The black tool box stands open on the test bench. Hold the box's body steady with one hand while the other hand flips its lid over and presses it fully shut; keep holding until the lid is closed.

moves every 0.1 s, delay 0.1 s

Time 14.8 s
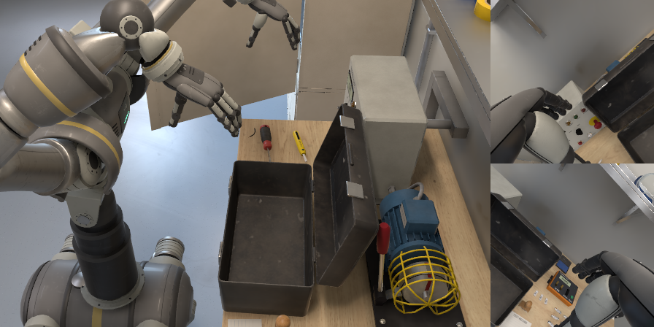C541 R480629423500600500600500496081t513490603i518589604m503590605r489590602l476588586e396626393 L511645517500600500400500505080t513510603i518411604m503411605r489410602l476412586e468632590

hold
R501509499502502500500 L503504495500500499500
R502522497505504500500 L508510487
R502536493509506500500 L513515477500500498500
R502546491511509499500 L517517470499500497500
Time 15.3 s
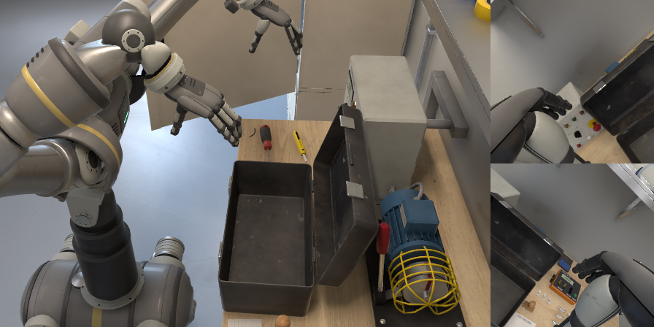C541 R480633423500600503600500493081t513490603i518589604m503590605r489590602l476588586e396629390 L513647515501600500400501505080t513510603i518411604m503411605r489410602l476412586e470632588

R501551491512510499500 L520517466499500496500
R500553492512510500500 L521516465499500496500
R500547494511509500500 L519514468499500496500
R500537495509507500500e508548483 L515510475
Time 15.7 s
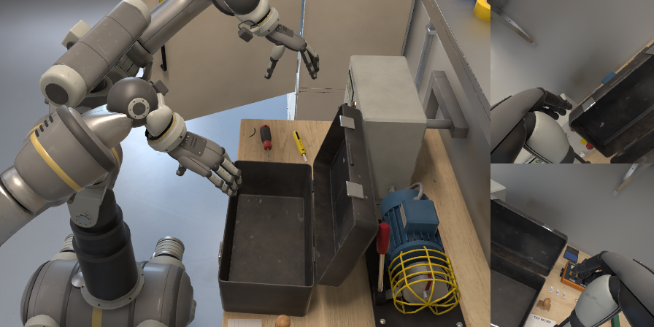C541 R481655419503598521598502479081t513490603i518589604m503590605r489590602l476588586e396648379 L521654501506600499400506504080t513510603i518411604m503411605r489410602l476412586e476634578

R500530497507505500500e503538489 L512507480499501498500
R499529499506505500500e488518497 L512506481499500497500
R499537497508507500500e467496507 L515508475499500497500
R498547494511509500500e458488512 L519510468500500496500
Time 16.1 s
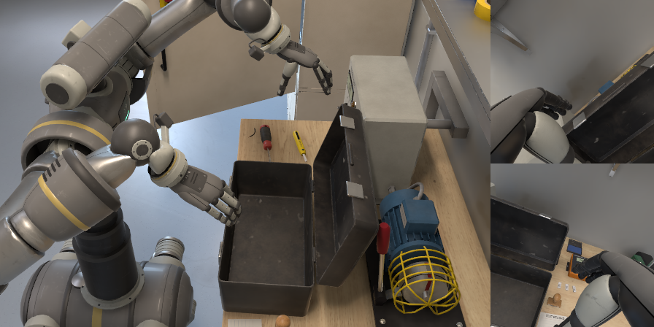C541 R481672419506594534595505469081t513490603i518589604m503590605r489590602l476588586e396664374 L528659489510599498401510505080t513510603i518411604m503411605r489410602l476412586e480635569

R499553494512510500500e462487513 L523511464500500496500
R500554494512510500500e473488512 L524511463499500496500
R500555496513510500500 L525512464499501496500
R500555498513511499500 L525510465499501496500
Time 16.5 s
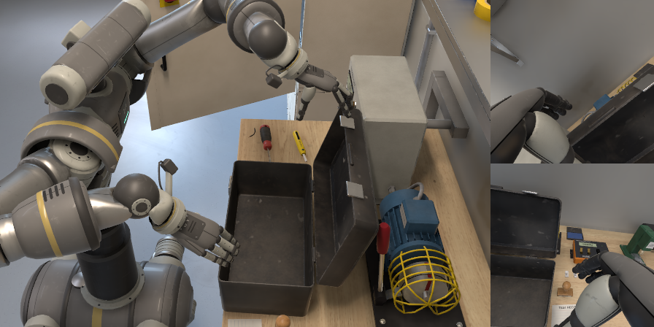C541 R481694417512586549589512457081t513490603i518589604m503590605r489590602l476588586e380658379 L539664474516599497401516505080t513510603i518411604m503411605r489410602l476412586e483638553

R501555500512511499500 L525511465499500496500
R502554502512510500500 L525512466499500495500
R503552504512509500500 L526514469499500495500
R504550505511509500500 L527515474499500496500
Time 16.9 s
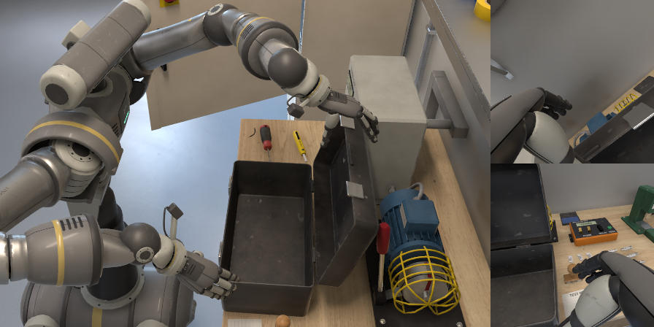C541 R482718417521576562582521447081t513490603i518589604m503590605r489590602l476588586e380658379 L550668459521598496403522505080t513510603i518411604m503411605r489410602l476412586e484643536

R505542507510508500500 L523515482499500497500
R505531507508507499500 L518515491499500497500
R503517505504504499500 L511510498
R501506502
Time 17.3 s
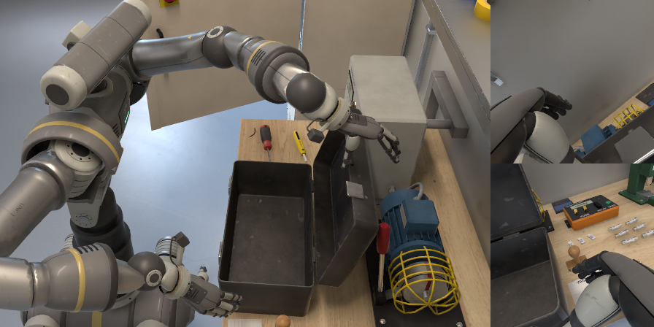C541 R484734421529566569576528442081t513490603i518589604m503590605r489590602l476588586e387667375 L559675452526597495404526505080t513510603i518411604m503411605r489410602l476412586e484650523

hold
hold
R503509504502502500500
R506519508505504500500
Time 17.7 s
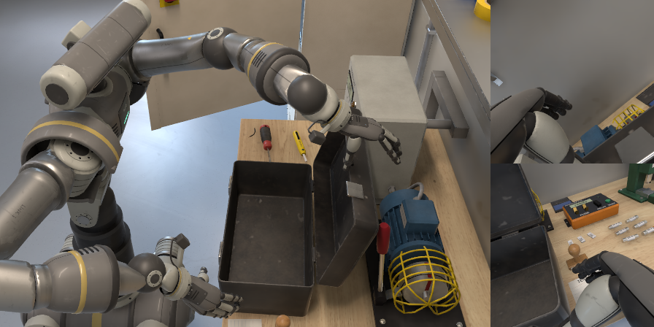C541 R484735421529566569576528441081t513490603i518589604m503590605r489590602l476588586e387668375 L560675452526596495404526505080t513510603i518411604m503411605r489410602l476412586e484651523

R508523510506505500500
R509522510506505500500 L500500500
R507517510504504500500
R505512508502502500500
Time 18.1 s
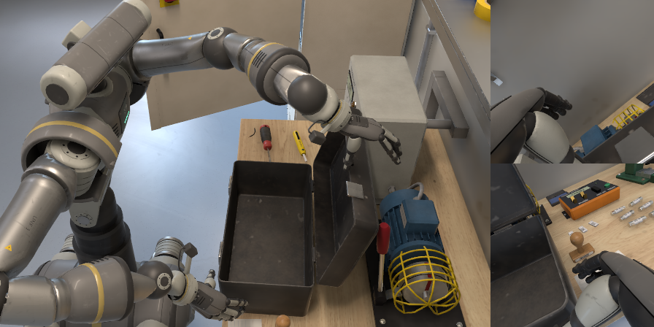C541 R488744425534560573572533439081t513490603i518589604m503590605r489590602l476588586e394676373 L560675452526596495404526505080t513510603i518411604m503411605r489410602l476412586e484651523

R503506505
hold
R500500500
hold
Rt500502501i500498501m500498500r500498500l500499501 L500502500
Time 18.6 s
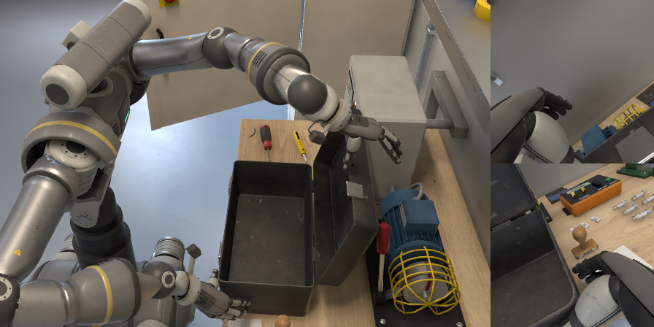C541 R489746427535559573571534438081t513490603i518589604m503590605r489590602l476588586e397679372 L560675452526596495404526505080t513510603i518411604m503411605r489410602l476412586e484651523

Rt500505501i500495501m500495500r500495500l500496502 L497512500500500502500
Rt500508501i500492501m500492500r500492500l500494503 L494524501500500503500
Rt500509500i500491500m500490500r500490500l500493503 L491532502500500504500e511519511
Rt500510500i500490500m500489500r500490500l500495503 L490535502500500504500e512523511
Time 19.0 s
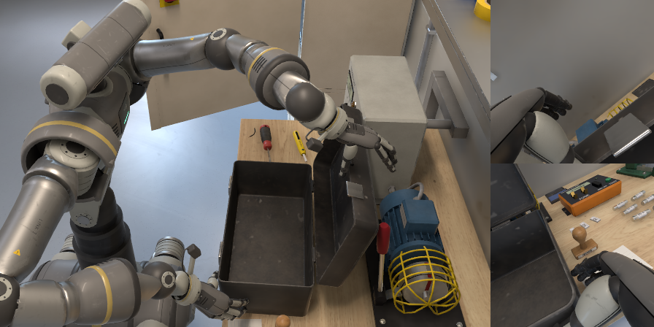C541 R489746427535559573571534438074t513496604i518582605m503583605r490583602l476583588e397679372 L558682452523597495403523505080t513510603i518411604m503410605r489410602l476412586e485653525

Rt500499500i500502500m500489500r500490500l501494503 L490531501500501504500
Rm500489500r500490500l501493502 L489523501
Rm500489500r500489500l500490501 L485509501500500499500
Rt501508501i500495501m500501500r500500499l500497500 L478498502499500496500
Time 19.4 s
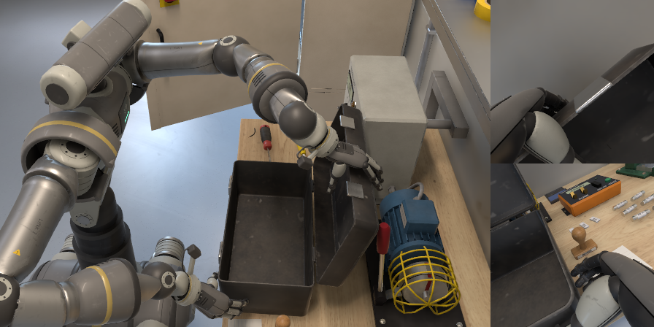C541 R489747427535559573571534438069t512496604i518583605m503571605r490570602l477574592e397679372 L553694453519598495402520506080t513510603i518407603m503411605r489410602l476412586e489660530

Rt501510501m501502500r500504500 L469495502498501493500i500505502e504495519
Ri500495500 L463496503497501492500i500507503e504497520
Rm500499500 L457500502497502491500i499508503
Ri500498500 L451505502497503490500i499510504
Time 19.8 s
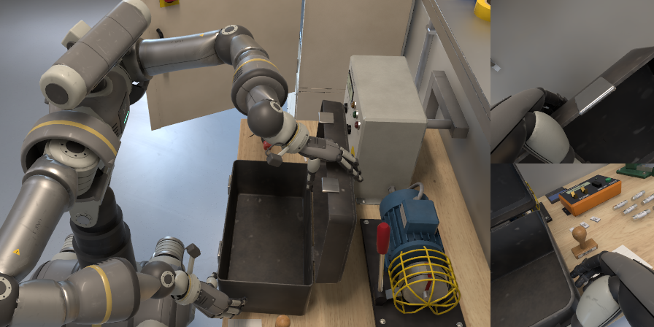C541 R489746427535559573571534438065t511498604i517579606m503573606r490571602l477573591e397679372 L540690454531595491405532505080t513510603i518405602m503410605r489410602l476411585e490657538

Rt502507501m500498499 L448513502497503490500i500511504l500502501
L451517502498503489500i500510504
L454518502498504489500i500502501
L456523502499505489500i500499500e501508491
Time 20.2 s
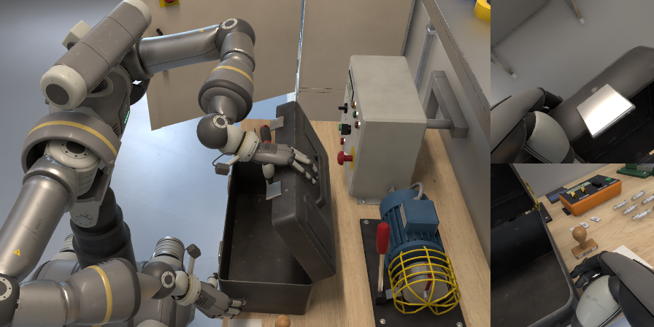C541 R489746427535559573571534438063t511499604i517579606m503571605r490572602l477573591e397679372 L519695455547587485413548508080t513511603i517415606m503410605r489410602l477413586e490655542

Ri500498500r500499500 L460530502500504489500i500497499e505527487
L465534501500504489500i500496499e507543486
Ri500497500m500501500 L472536500500503490500e505547485
L479536500501502490500e499526480
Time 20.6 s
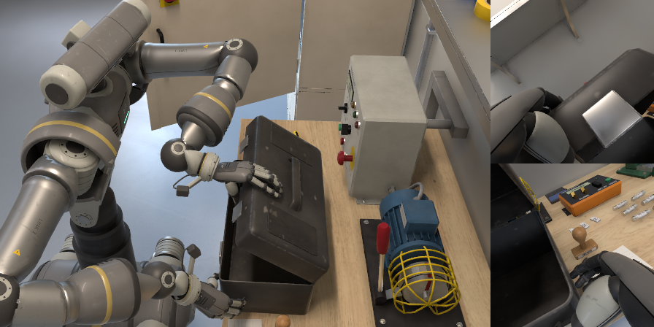C541 R489746427535559573571534438061t512501605i517578605m503571605r490571602l477573591e397679372 L502708456559578481423562513080t513512603i517412605m503410605r489410602l477413586e492666537

L486532499502501491500e494502475
Ri500497500l500499500 L490526499502501493500t500498501e492492475
L490518500e494497482
Rm500499501 L488511501501500499500t500496501
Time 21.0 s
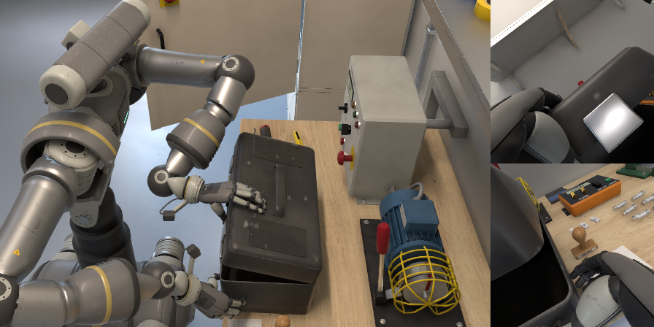C541 R489746427535559573571534438060t512502605i517577605m503572605r490571602l477572591e397679372 L496720455568570481431571516080t513513602i517410604m503409605r489410602l476413586e490671527

Rt501503500r500499500 L485507502t500495502
Ri500497501m500499500 L484505501501500501500
Rt500504500 L489508500502500501500t499494502
Rm500499500r500499500l500499500 L493513500502500501500t499500500
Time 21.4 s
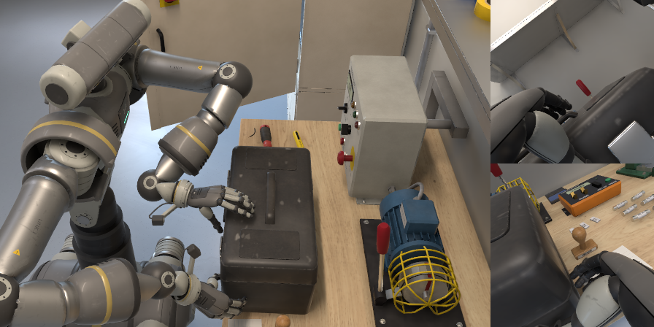C541 R489746427535559573571534438058t512503605i517577606m503571605r490570602l477572591e397679372 L490724456568571482431571517080t513509604i517411604m503410605r489410602l476413586e489673522

L497514501
Ri500497500 L499513501t500502499
L500512500e498504495
Ri500497500 L500513500e498503495
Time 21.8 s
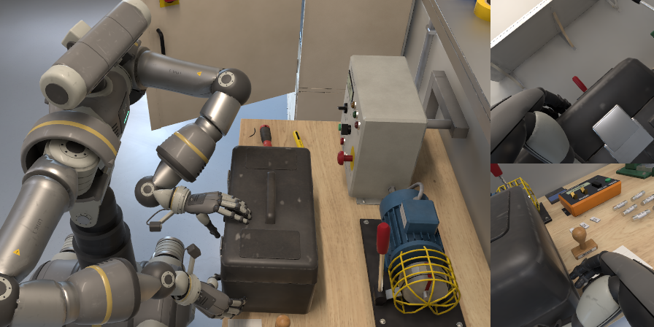C541 R489746427535559573571534438056t512504605i517576606m503570605r490569602l477571591e397679372 L488729456569571483432571517080t512510603i517408603m503407604r489409602l476413586e488676520

Ri500496500m500499500r500499500 L501511499m500506502e499503497
Rt501504500i500498500l500499500 L501509499i501508503m500509502r500506502
Ri500498500m500498500r500498500 Li501511504m501512503r501508503
Rt501503500i500497500l500498500 Li501513505m501514503r501509503
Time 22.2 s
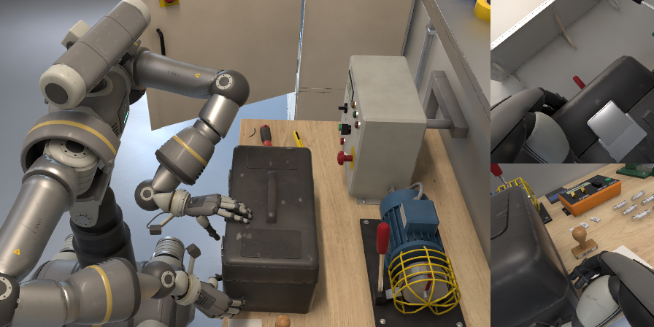C541 R489746427535559573571534438052t512507605i517575606m503570605r490569602l477570592e397679372 L488730456570569483433572516080t512511603i517403601m503402603r489404600l476413586e487676518

Rt501503500m500498500r500498500l500498500 Li501514506m501516504r501511503
Rt500503500i500496500m500498500r500498500l500498500 Li502516506m501518504r501512504
R500500499i500497500 L499505499i502517506m502519504r501513504
R499499498t500496501i500503501m500505501r500505501l500505500 L498498502i502517506m502520504r502513504
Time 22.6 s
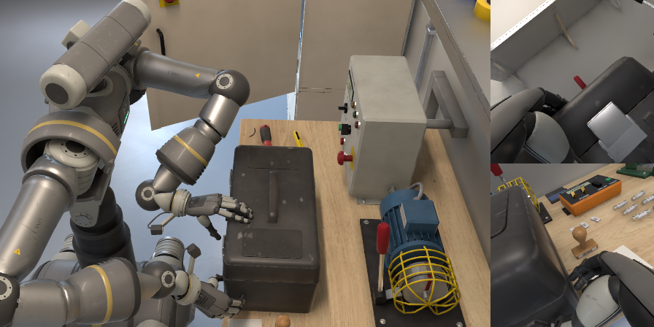C541 R489746427535559573571534438048t512510605i517573605m503567605r490566602l477568591e397679372 L489730456570569483433573516080t512511603i517405602m502403603r489406601l477413586e487676518

R496498496t500486500i500512500m500516501r500514501l500513498 L498488505i502517505m502520503r502512503
R492496493t500481499i500515499m500521500r500522500l500516496 L498475509i501515504m501518502r501510502e502475512
R488493490t500485498i500511498m500516499r500517499l500514494 L500464513r500502500e502467517
R484490486 L501456515i499495499m499495499r499494499
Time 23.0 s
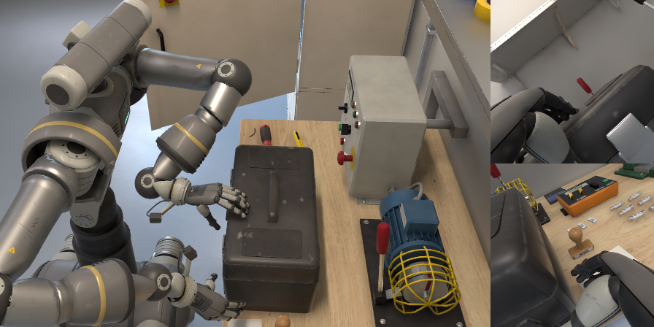C541 R486745425535559573571534438079t512494605i517586605m503585606r490584603l477583589e394677373 L489722459569571483431571518074t512510603i519423607m504423607r491418604l476413586e488670521

R480489483r500503499 L501455515i499489498m499488499r499492498
R477488481 L501456514i499490497m499488498e501474527
R478488481 L501460513i500494498m500493499e502483527
R482491484 L501468511i500496499r500499500e501489522
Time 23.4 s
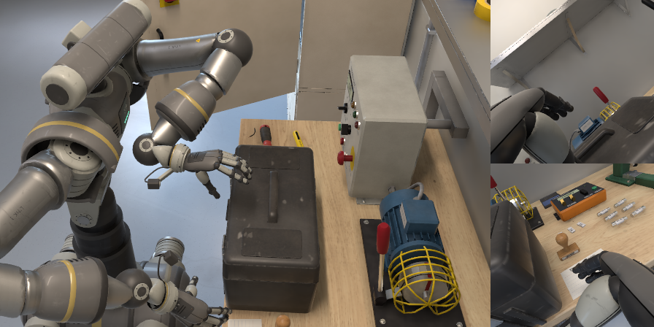C541 R477740417535559573571534438081t512489603i517589604m503590606r490590602l477586587e384668376 L489702466568571483431570518080t512510603i518415605m503412605r490411602l476413586e489656532

R488494489 L501478507e501494515
R494497494 L501489503
R498499498
hold
